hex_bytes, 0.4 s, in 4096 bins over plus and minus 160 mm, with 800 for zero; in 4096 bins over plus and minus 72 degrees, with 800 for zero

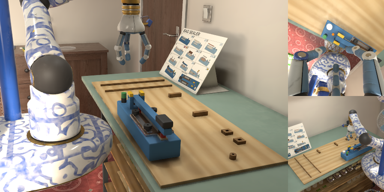R -40 224 1049, 0 100 -1, 31 -1 -95, 60, tips 0 -38 147, 33 19 147, -33 19 147. Base. Camera 470, 1 32 95, 100 -2 0

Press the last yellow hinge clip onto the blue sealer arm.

done
